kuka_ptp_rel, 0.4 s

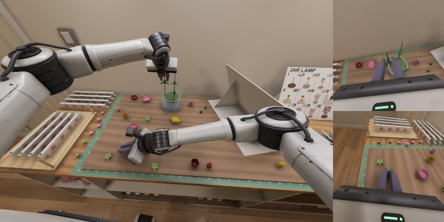R joints 79 1 -110 93 -129 24 33, 366 252 36, 10 76 -64, 99 -12 0, 11. L joints 98 19 -93 71 -117 70 61, 714 107 224, 64 4 -76, 6 -100 0, 22. Torso joints 307. Base. Camera 152 12 520, 71 11 -69, 15 -99 0

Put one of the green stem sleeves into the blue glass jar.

R: PTP_REL {A1 0.03, A2 -0.05, A3 -0.03, A4 -0.06, A5 0.08, A6 -0.03, A7 -0.03}
R: GRIP(7.5)
L: PTP_REL {A1 3.94, A2 10.31, A3 2.28, A4 15.24, A5 2.15, A6 4.06, A7 0.51}
